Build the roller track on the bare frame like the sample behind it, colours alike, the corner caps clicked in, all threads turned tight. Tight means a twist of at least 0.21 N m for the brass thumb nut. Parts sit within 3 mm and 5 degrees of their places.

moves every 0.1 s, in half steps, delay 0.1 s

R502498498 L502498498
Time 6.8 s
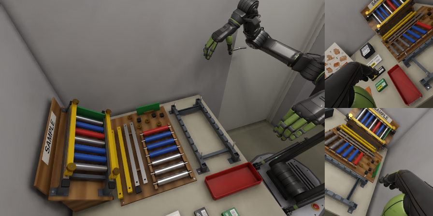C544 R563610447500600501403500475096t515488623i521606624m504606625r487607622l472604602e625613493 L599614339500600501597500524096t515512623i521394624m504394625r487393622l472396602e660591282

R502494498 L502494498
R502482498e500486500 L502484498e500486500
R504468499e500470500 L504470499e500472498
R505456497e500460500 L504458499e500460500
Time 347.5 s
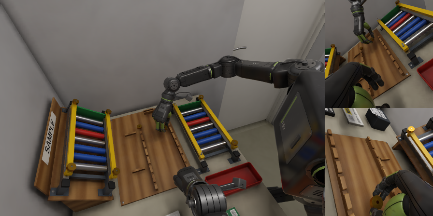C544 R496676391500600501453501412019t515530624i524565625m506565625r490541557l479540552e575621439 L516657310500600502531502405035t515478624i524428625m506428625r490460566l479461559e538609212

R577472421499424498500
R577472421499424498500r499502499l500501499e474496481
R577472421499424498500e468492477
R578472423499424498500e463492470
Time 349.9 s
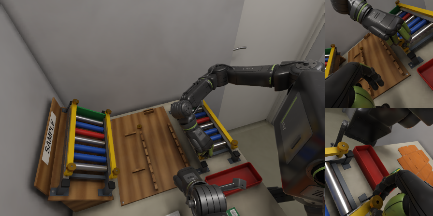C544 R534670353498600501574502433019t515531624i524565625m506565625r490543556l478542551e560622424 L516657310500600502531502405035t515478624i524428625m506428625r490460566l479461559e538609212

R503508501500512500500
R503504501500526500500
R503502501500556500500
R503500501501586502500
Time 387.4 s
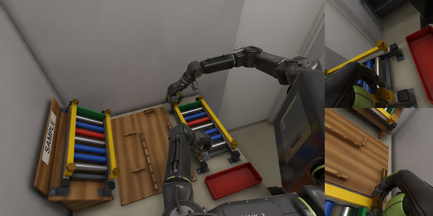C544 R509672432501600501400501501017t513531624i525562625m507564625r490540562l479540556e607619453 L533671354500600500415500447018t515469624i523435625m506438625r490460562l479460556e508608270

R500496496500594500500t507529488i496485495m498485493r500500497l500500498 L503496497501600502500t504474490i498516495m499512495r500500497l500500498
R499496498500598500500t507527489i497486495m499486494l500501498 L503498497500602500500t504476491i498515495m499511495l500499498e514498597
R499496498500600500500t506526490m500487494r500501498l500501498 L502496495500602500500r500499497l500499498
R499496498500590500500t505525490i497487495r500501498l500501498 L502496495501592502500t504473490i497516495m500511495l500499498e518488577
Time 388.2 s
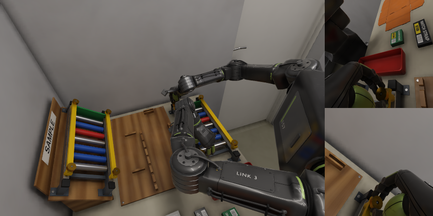C544 R509672432500600500468500595018t514530624i525563625m506564625r490541557l478541551e586630442 L533671354500600500426500567018t515469624i523435625m505439625r490459557l478459551e513608301

Rm499486494r499501499 Lt504472489i497517494m500512495r500499499
Rr499502499 Lt504471488i497517494m500512494r500498499
Rt506530488i497484495 Lt504472488
Lt504472489
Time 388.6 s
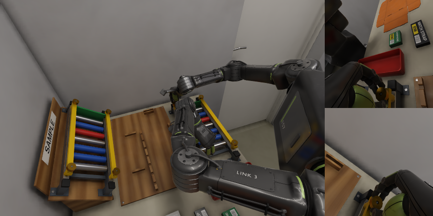C544 R509672432500600500469500595018t514530624i525563625m506564625r490542556l478542551e586630441 L533671354500600500426500568018t515469624i523435625m506439625r490457556l478458551e513608302

R499492498
hold
Rt505528489i496486494m500487494
Rt505527490i496486495m500488495
Lt504473489m500511495
R501492497500498500500t503518494i498491497m500492497 Lt503482494i499511497m500507497
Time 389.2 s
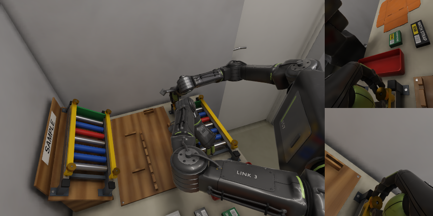C544 R509672432501600500469500595018t515530624i524563625m506563625r490543556l478542551e586630441 L533671354500600500426500568018t515469624i523435625m506439625r490457556l478458551e513608302

R501492497500492500500t501504499i500498499m500498499 L498498496501490502500t501496499i500503499m500502499
R501492497501476502500t500499500i501501500m500501500 L498498494501472502500t500502500i500498500m500499500
R501494497500442500500t500497500i501503500m500503500 L498498494500438500500t500504500i499497500m500497500e486502458
R501496497499414498500t500497500i500505500m500504500 L498498496500408500500t501504500i499496500m500496500
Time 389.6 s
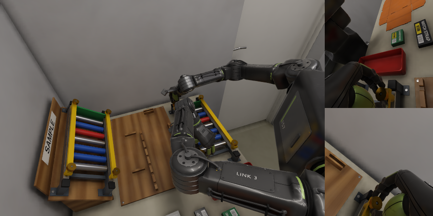C544 R509672433500600500465500594020t515529624i524564625m506564626r490543556l478542551e588630443 L533671354500600500423500564020t514470624i524435626m506437625r490457556l478458551e512608300

R504500498500404500500i500504500 L500498496501396502500
R504500498500402500500m500501500 L501498497502394499500i500499500e484508404
R504500498500400500500 L501498497502394499500
R504498498500404500500r500498504l501498503e535460520 L501498497502396499500r500501502l500501501e492490412
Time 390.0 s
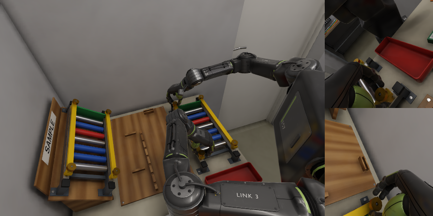C544 R508671432501600501412500547028t515525624i524568625m506568626r490543556l478542551e602624450 L533671353499600500400499494028t515474624i523431626m506433625r490457556l478458551e509609283

R504498498498414501500i499500500r500499504l500499503 L501498497502406499500m500499500r500504504l501503503
R502498499498422501500r500498507l501498505 L501498497502416499500i501501500r500501505l500501504
R502500499500428500500l500499503 L501498497502424499500r500501503l500501503e501464456
R502498499500436500500m500501500r500499505l500500503 L501498497502432499500r500500502l500500502
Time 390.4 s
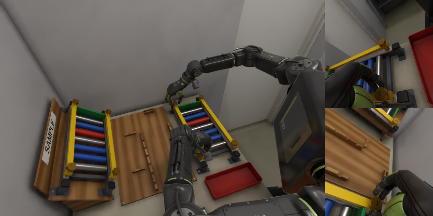C544 R509671432501600501401501489028t515525625i524568625m506568626r490541559l478541554e606618453 L533671353499600500423499436028t515475624i523431626m506432625r490459559l478460553e508606266

R501498497500440500500r500500502l500500502 L501496497500438500500r500500502l500500502
R501498497500440500500r500500502e479508492 L505498496500440500500r500500502l501500502e502484484
R501498497500438500500l501500501 L506498498500438500500r500500502
R501496497500444500500l501500501 L504498498502444499500r500500502l501500502e506544478
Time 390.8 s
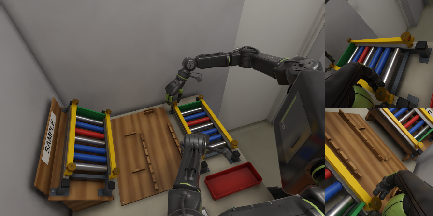C544 R509671433500600500421500439029t515525625i524568625m506569626r490540565l478540558e601619452 L533671353499600500470500405028t515475624i524432626m506432625r490459562l478460556e508599261

R500496496500468500500 L500496500502466499500r500500502
Lr500500502l500500502
Rl500499501
Lr500501501
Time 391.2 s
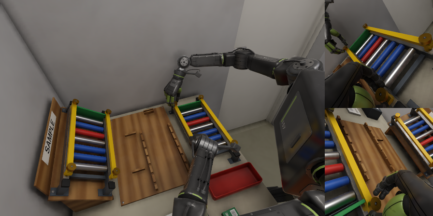C544 R508671432500600500439500421029t515525625i524568625m506569626r490540566l479540559e595619450 L533671353500600500496500400028t515475624i524432626m506432625r490459565l479460558e509605258

Ll500501501
hold
R501498497
R501500497
hold
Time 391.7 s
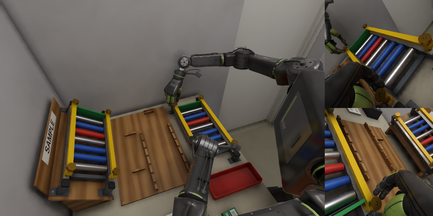C544 R509671433500600500439500421029t515525625i524568625m506569626r490540566l478539559e596619450 L533671353500600500496500400028t515475624i524432626m506432625r490460566l478461560e509605259

L501498497
hold
Rt500503500i500498500m501497500 Lt500498500i500503500m500503500
R503496497500504500500t500506500i500495500m501495500 L501498497500506500500t500496500i500506500m500505500
R503496497500512500500i500495500m500495500 L501498497500514500500m500505500
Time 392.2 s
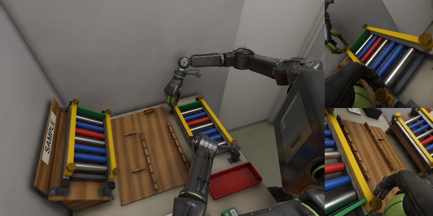C544 R509672432500600500439500421026t515526625i523567625m506567626r490540566l478539559e596619450 L533671353500600500495500400026t515474624i524433626m506433625r490460566l478461560e509604258

R501498497500530500500t500501500i500495500m500494500 L503498497500530500500t500496501i500501500m500505500e495462513
R501498497500546500500t501510497i499496499m499495498 L503498497500548500500t501491498i499506498m500504498l501500499
R504496498500554500500t503525491i498489496m499490495r500500497l501501498 L501498497500556500500t502479493i498513496m500510495r500500498l501500497
R504498498500560500500t506538483i498483493m499485491 L501498497501562502500t503474490i497516495m500512494r500500497e499530513
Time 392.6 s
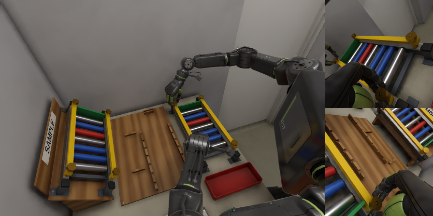C544 R509672433501600500420501440020t514528624i524564626m506563626r490540566l478539559e600619452 L533671353500600500468500405020t515471625i524435626m506437625r490460566l479461559e508598261

R503496497501568502500t506537483i498481493m499483492r500500497l501501497 L502498499501572502500t502476491r500500497l501500497
R502496495501574502500i497480492m500483492r500500497l501500498e519502503 L502496499502578499500t502474490i497517495m500513495r500500497l501499497
R502496495500576500500t507536483l500500498 L504496498502582499500i497518494r500500497
R500496496500578500500t508535484i496481493r500500497l500500498 L504496498502582499500t501475491i497517495r500500497l500500498
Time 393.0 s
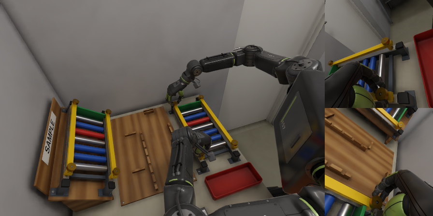C544 R509672433500600501401500487017t512531624i525564625m506563625r490540562l479540556e607617454 L533671354500600500424500435018t516470624i524436626m506438625r490460562l479461555e508605266

R500496496500582500500t508533485i497482493m498484492l500500498 L501496497500586500500t501476491i497515495m500511495r500500497l500500498
R502496495500590500500t507532486i497483494m498485493r500501497l500501498 L501496497501594502500t501477491i497514495l500500498
R500496496500596500500t507530488i497484495m499486494r500501497l500501498 L501496497501600502500t501481493i498513496m500509496r500499498l500499498e510498594
R498496496500598500500t507529488l500501498 L501496497500602500500r500499498
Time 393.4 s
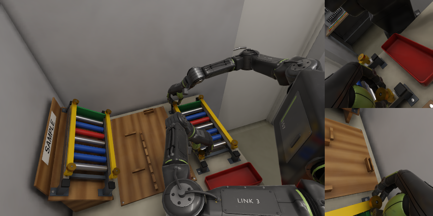C544 R509672433500600500409500541017t513531624i525564625m506563625r490540559l478540554e603621452 L533671354500600501401500488018t515470624i524436626m506438625r490460559l479460553e509610281

R498496496500596500500t507528489i497485494m499487494r500501498l500501498 L501496497498598501500t501479493m500510496l500499499e519490590
R498496496500584500500t506527490i497486495m499488495 L501496497499584503500t501482494i497511496m500508496r500499499l500499499
R498496496502564499500t506526490m499489495r500501499 L499496498501562502500t501479493i497512496m500509496
R498494496501534497500r500502499 L498496496500532500500t501483495i497511497m500508497r499499499l500499499
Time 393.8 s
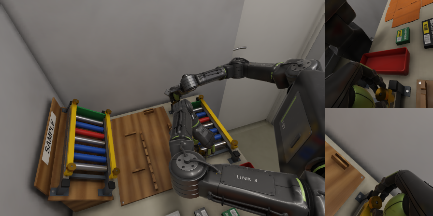C544 R509672433499600500461500592018t514530624i524563625m506562625r490542556l478542551e590628444 L533671354500600500421500561019t515470624i525436626m506437625r490459557l478459551e512608299

Lt501480494i497513496m499510496r499499499
Rt507528490m500488495 Lt502475491i497515495m499512495r499498499
Rt507528489i497485495 L499496498501500502500t503473490i497516494m499514494
R500496496500498500500t505519494i498490497m500492497 L501496497501498502500t502482494i498511496m500509496r500499500
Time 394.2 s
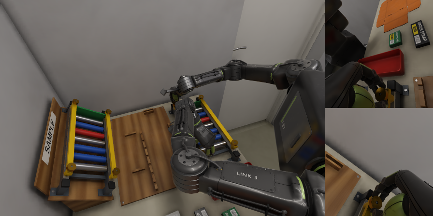C544 R509672432500600500469500595018t514530624i524563625m506562625r490543556l478542551e586630442 L533671354500600500426500567018t514470624i524436626m505437625r490458556l478458551e513608302

R498496496500492500500t501505499i500498499m500498499 L501496497501490502500t500496499i499502499m501502499r500501500
R499496498499474498500t500498500i501501500m500501500e515486515 L500496496500474500500t500502500i500498500m501498500e496496486
R499496498499440498500t500497500i500503500m500504500 L500498496500440500500t500504500i500496500m500496500
R501498497499414498500t500496500i500504500m500504500 L498498496500410500500t501505500i500496500m500496500e481508432
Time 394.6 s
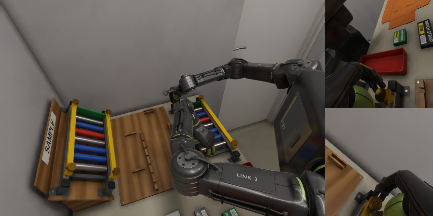C544 R509672433500600500461500592021t514528624i524565625m506563625r490543556l478542551e588628443 L533671354500600500420500560021t514471624i525435626m506436626r490458556l478458551e512608300

R503498497499404498500i500503500 L501498497502398499500
R505498496500402500500 L503498497502396499500t501501500i500497500r500500501l500500501e484502409
R504498498500402500500m500501500r500499502l500500502 L503498497502396499500r500501502
R504498500500404500500t501500500r500498506l500499503e535460520 L502498495500400500500i499500500r500501504l500501501
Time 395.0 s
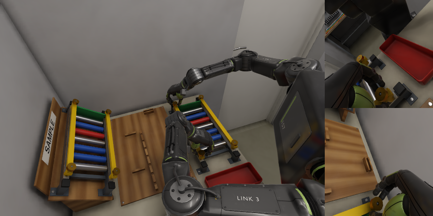C544 R509672432501600501408501538028t514525624i524568625m506567625r490543556l478542551e602622451 L533671354500600500402500483030t515475624i525430626m506432626r490458556l478458551e508609283

R503496501498412501500r500498504l501497504 L502498495500408500500l501503504
R501496502498422501500t501501500l501498505 L501498497502418499500r500501506l501503504
R500496500500428500500r500498503l500500503 L501500497502426499500i500501499l501501505e500462461
R499496498500436500500r500498503l500500503 L501500497500432500500r500500504l501500504
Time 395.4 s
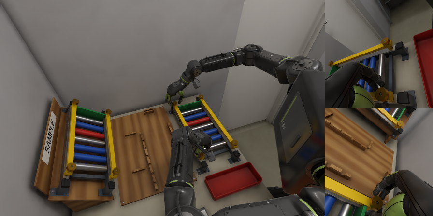C544 R509672432501600501403501475028t515525624i524568625m506568625r490541560l478539556e606616454 L533671353500600500434500425029t515475624i524431626m506432626r490460562l478461555e508606266

R502498499500440500500r500499503 L501498497500438500500r500500502l500499503
R501498497500442500500r500500502 L505498496502440499500r500500502l500500502
R501496497500440500500r500500502l501500501 L506498498500438500500
R501496497500444500500l501500501 L502498499500444500500e506554478
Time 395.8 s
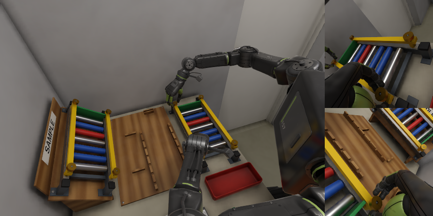C544 R509672433501600500424501435027t515525624i524568625m506568625r490539564l478539558e601618452 L533671353500600500475500403029t515475624i524431625m506432626r490460565l478461559e508597261

R501496497501466502500r500501501 L500498500502466499500
Rr500501501 L498498496
hold
hold
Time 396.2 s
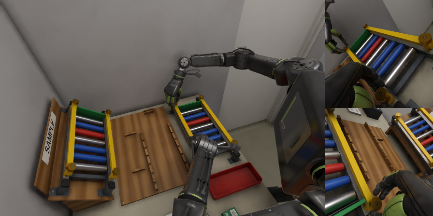C544 R509672432500600500439500421028t515525624i524568625m506568625r490540566l479539559e596619450 L532671353500600500496500400029t515475624i524431625m506432626r490460566l478461559e509605258

hold
R501498497499508498500t500502500i500497500m500498500 L502500499500508500500t500498500i500501500m500503499
R501498497499520498500t500505500i500495500m500495500 L502500499500518500500t500496500i500504500m500506499
R501498497500536500500i499495500 L501498497500534500500t500496500e495458518
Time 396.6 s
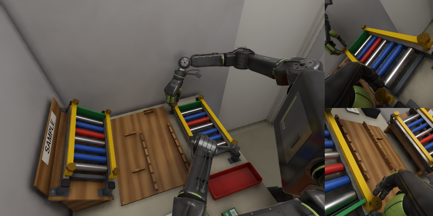C544 R509672432501600500436500424025t515526624i524567625m506567625r490540566l479539559e596619450 L533671353500600500491500400027t515474624i524432625m506433625r490460566l478461559e509604259

R501498497501548502500t501500500i499495500m500495500 L501496497501550502500t500501500i500504500m500505500
R503498497500554500500t501508498i499497499m500497498 L502498499501556502500i500504500m500499500e496490517
R504498498500560500500t503523492i498490496m500490495r500500498l500500498 L502498499500562500500t501486496i499506498m500506497r500500499l501500499e500546511
R502498499500568500500t505536485i498484494m500484492r500500497 L503498497500574500500t502473491i498511496m500511495r500500497l501500497e504578514
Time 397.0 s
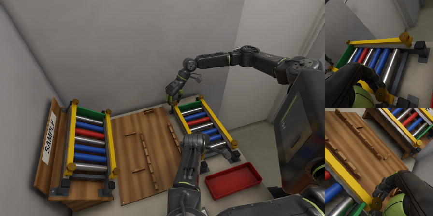C544 R509672432501600500412501452021t515528624i524564626m506564625r490540566l479539559e602617453 L533671354499600500456500410023t515474624i524436625m506436625r490460566l478461559e508598262

R501496497500574500500t505537483i497482493m499482491l501500497 L503498497500580500500t504464484i497517493m499516492
R501496497500576500500i497481493m499482492r500500497 L504496498500582500500t504469487i498517494m499514494r500500497l501500497
R501496497500578500500r500500497l501501498 L504496498500582500500t504473490i498516495m500513495r500500497l501499498
R501496497500584500500m500482492l500500498 L503496497500586500500t503472489l501499498
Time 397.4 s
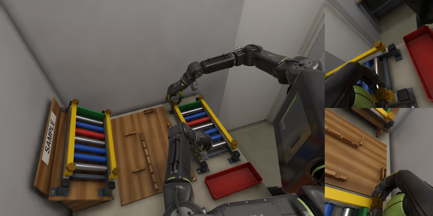C544 R509672432501600500400501498017t514531624i524563625m505563625r491540563l479539556e607616454 L533671354500600500417500444017t515469623i524435625m505439624r490460563l479461556e508610269

R498496496500592500500t505534484m500483492r500500497l500500498 L503496497500596500500t503475491i498514496m501510496r500500497l500500498
R498496496502596499500t505533485i496483493l500500498 L503498497500602500500t503476491m500510495l500500498e511496596
R499496498502598499500t505532486i496484494m500485493r499500497l500501498 L502498495500604500500t503473489i498514495m499512494r500499497l500500498e515482594
R499496498503594501500t505530487r499501498l500501498 L500496496501596502500t504470488i497516494m499513494l500499498
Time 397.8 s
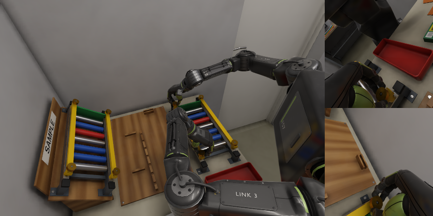C544 R509672432501600500426501567017t514531624i525562625m505563625r491540559l479540554e599622450 L533671354500600501402500521018t515470624i524436625m506439625r490460559l479460553e510612287

R499496498502580499500t505529488i497485495m500486494 L500496496499580503500t503477492i497512496m500510496r500499498e517482569
R501496497500556500500m501487494r500501499l500501499 L500496496499556503500t503478492i498512496m500509496r500499498l500499499
R501496497500528500500t505528489r500501499l500501499 L498496496498526501500t503476491i498513495m500510495l500499499
Rr500501499 L498496496500506500500t503473490i498515495m499512495r499499499
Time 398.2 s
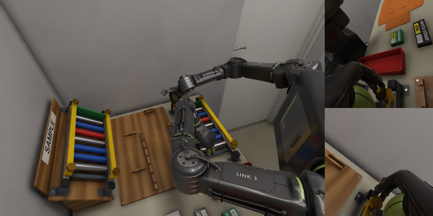C544 R509672432500600500469500595017t514531624i525563625m506563625r490541557l478541552e586627443 L533671354500600500426500567018t515470624i524435625m506439625r490459557l478459551e513608301

Rt504527490i496486495r500501499 Lt504470487i498517494m500514493r499498499
Rt504526490m500488495r500502499 Lt504467485i498519493m500515492
Ri497487495
hold
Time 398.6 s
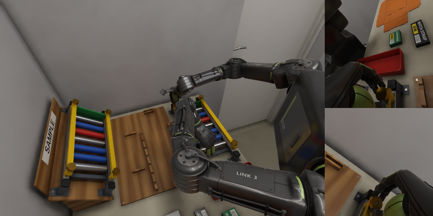C544 R509672432500600500470500595018t514530624i524563625m506563625r490542556l478542551e585627443 L533671354500600500426500568017t515469624i525436625m507439625r490457556l478458551e513608302

Rt505527490i497486495 Lt505468486i496517494
hold
R498494496t505528489m499487494 Lt505470487i496516494m498514493
Lt505471488
Li498516494
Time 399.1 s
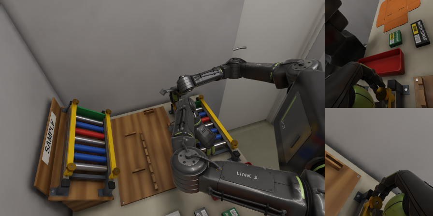C544 R509672432500600500470500595018t514530624i524563625m506563625r490543556l478542551e585627443 L533671354500600500427500568018t514469624i524436625m507438625r490457556l478458551e513608302

Rt504523492i498488496m500489495 Lt504477491i499513495m500511495
R501496497500492500500t502509498i499495499m500496499 L498498496501492502500t502491498i499505499m501504499
R501496497500482500500t500499500i500501500m500501500 L498498496501480502500t500501500i499499500m500499500
R500496496500452500500t500497500i500503500m500503500 L498498494500448500500t500503500i499497500m500497500
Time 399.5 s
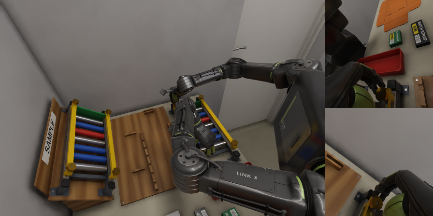C544 R509672432501600500468500595018t514530624i524563625m505563625r490543556l478542551e586627443 L533671354500600500425500566018t514470624i524435625m506438625r490457556l478459551e513608301

R500498496500420500500t500496500i500504500m500505500 L498498496500414500500t500504500i500496500m500496500e483508440
R501498497500406500500 L500498496500398500500
R504498498500402500500i500502500m500501500 L501498497502394499500i500499500e483506407
R504498500500402500500r500499502l500499501 L501500497502394499500i500501500m500501499
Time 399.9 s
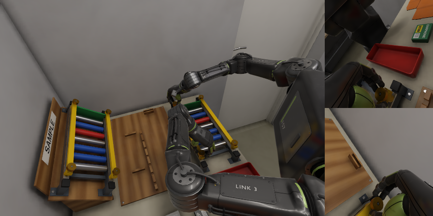C544 R508672432501600500425501566027t515526624i524567626m505568625r490543556l478542551e596623449 L533671353499600499402500519027t514474624i524431625m506433625r490457556l478459551e510610289

R504498500498404501500m501499500l500499502e542464521 L501498497502396499500t500501500r500501501l500500501e494496407
R503496501498412501500m501500500r500497504l500499503 L503498497502404499500t501501500m500499500r500502502
R503496501499420503500r500499505 L501496497502412499500m500499500l500501501
R502498499499426503500r500499504l501499506 L502498499502420499500r500500502l500500501e500468450
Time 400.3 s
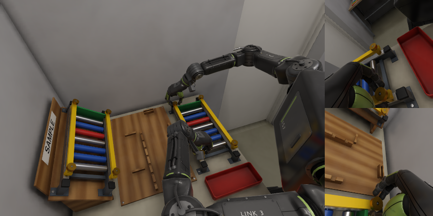C544 R509672432501600500400501501028t515525624i524568625m506568625r490541558l478541553e606616454 L533671353499600500416499446028t514475624i524432625m506433625r490458557l478458551e508609270

R500498500500434500500 L501498497500428500500l500500501
R500496500500438500500r500500502 L501498497500434500500r500500503l501500502e499458478
R501496497500438500500i499500500r500500502 L503498497502436499500r500500504l501502503
R503498497500438500500r500500502 L505498496502438499500l501502503
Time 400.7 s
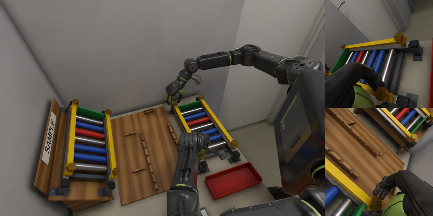C544 R509672433501600500413501451028t515525624i524568625m506568625r490540563l479539559e603617453 L532671353499600499458499409028t515475624i524432625m506432625r490459559l478459553e508601262

R502498495500442500500r500500502 L503498497500442500500r500499503l500501502e504530485
R500496496501464502500r500500502 L500498500500462500500m501499501r500500502l500500502
Lr500500502
R502496499500498500500 Ll501500502
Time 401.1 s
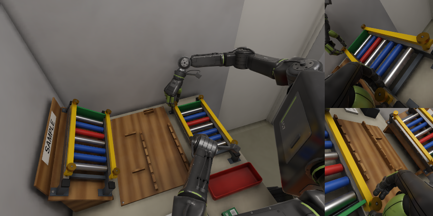C544 R509672432501600500436500423028t515525624i523568625m506568625r490540565l479539559e596619451 L533671353500600500494500400028t515475624i524432625m506432625r490458563l478461556e509604259

Lr500500502
Lr500501501l500500502
R501498497 L501498497r500501501l500500502
Lr500501501
hold
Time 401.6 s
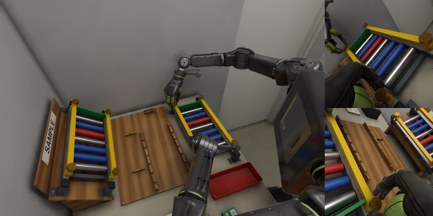C544 R509672432501600500438500421028t515525624i523568625m506568625r490540566l479539559e596619450 L533671353500600500496500400029t515475624i524432625m507431626r490460566l478461560e509604259

R502500499
hold
hold
hold
R503496497502508499500t500505500i500495500m500495500 L503496497503508501500t500496501i500505500m500506500
